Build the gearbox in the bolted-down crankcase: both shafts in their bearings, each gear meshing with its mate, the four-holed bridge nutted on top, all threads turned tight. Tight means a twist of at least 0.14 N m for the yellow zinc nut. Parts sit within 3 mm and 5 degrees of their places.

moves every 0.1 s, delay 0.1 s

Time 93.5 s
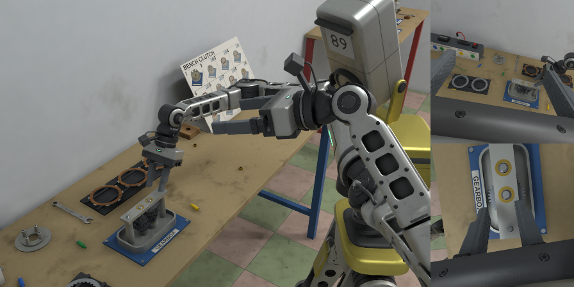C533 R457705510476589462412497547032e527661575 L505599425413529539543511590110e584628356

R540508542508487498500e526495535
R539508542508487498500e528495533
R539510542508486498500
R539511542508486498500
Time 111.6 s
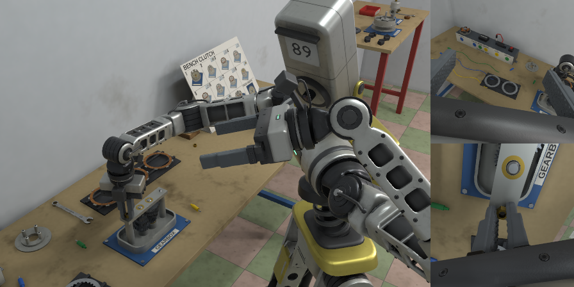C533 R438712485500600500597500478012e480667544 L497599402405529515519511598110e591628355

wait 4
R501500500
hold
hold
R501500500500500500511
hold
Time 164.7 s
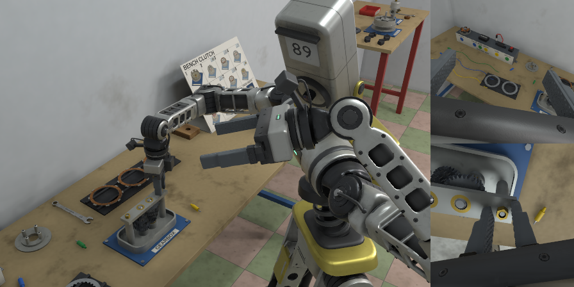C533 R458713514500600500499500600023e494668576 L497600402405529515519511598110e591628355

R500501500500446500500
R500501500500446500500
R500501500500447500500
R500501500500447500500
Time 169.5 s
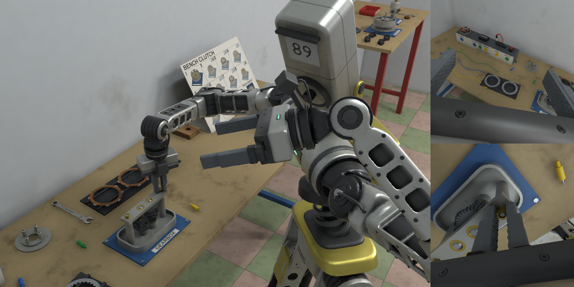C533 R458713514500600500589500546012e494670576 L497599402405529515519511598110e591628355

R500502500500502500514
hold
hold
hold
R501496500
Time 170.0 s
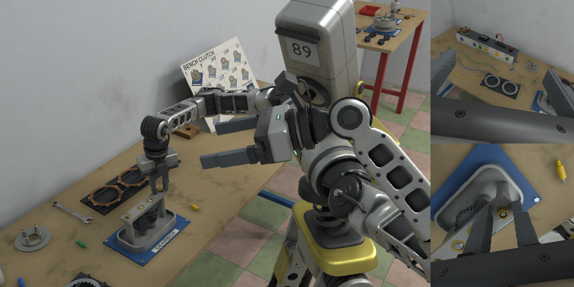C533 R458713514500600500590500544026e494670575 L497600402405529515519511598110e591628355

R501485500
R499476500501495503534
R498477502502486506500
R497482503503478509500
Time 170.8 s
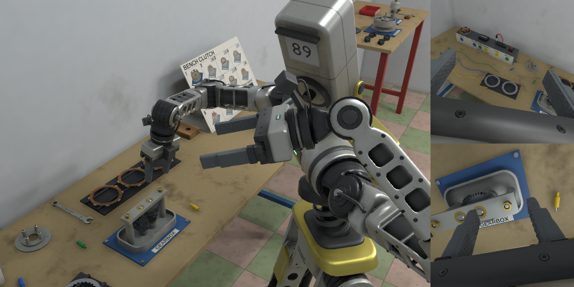C533 R456700516480598502558510581060e494664578 L497599402405529515519511598110e591628355

R495487504504470512500
R495487503505470513500
R496487502505469512500
R496487503505469512500
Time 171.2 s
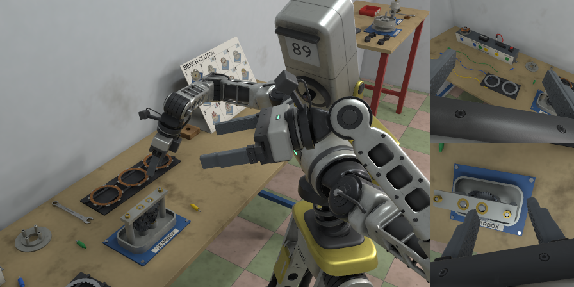C533 R454693517460592494508510599060e500661586 L497600402405529515519511598110e591628355

R496487504504470512500
R496489504504473511500
R496491503504477509500
R498495502502484506500
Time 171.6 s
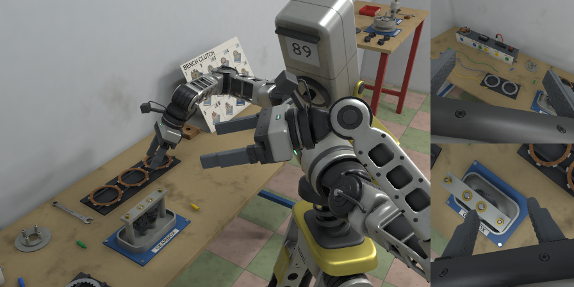C533 R452688519451585481467501594060e508658593 L497599402405529515519511598110e591628355

R500498501501493503500
R500500500
hold
hold
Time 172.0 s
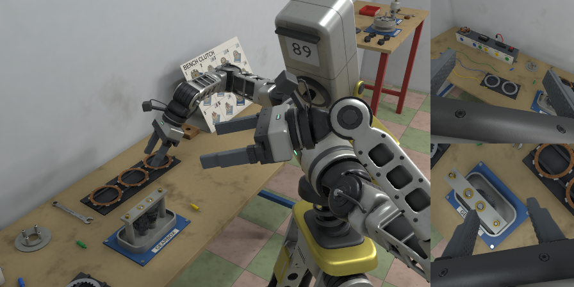C533 R452688519449584479461500592060e510657594 L497600402405529515519511598110e591628355

hold
hold
hold
hold
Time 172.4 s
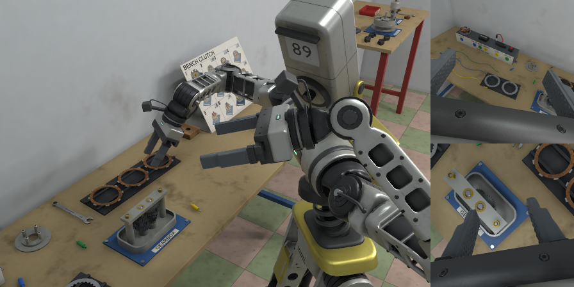C533 R452688519450584479461500592060e510657594 L497600402405529515519511598110e591628355

hold
hold
hold
hold
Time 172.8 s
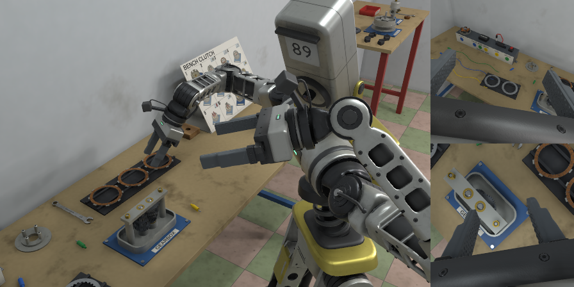C533 R452688519450584479461500592060e510657594 L497599402405529515519511598110e591628355

done
